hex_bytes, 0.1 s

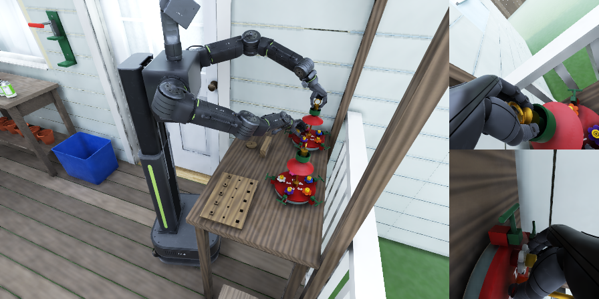R 413 725 1047, 69 70 -18, 30 -5 95, 45, tips 9 12 104, 14 70 105, 3 69 105, -10 70 102, -23 71 92. L 450 546 1029, -1 100 1, -98 -1 19, 17, tips 14 -24 104, 20 -53 106, 5 -54 106, -8 -34 49, -18 -34 44. Base. Camera 774, 0 62 78, 100 0 0

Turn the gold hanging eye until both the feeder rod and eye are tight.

8008008008008008006F78008008008008008008008008008008008008008008007FA7FC8007FD7F8A68F7A8008008008008008008008008008017F47F8800800800800800800
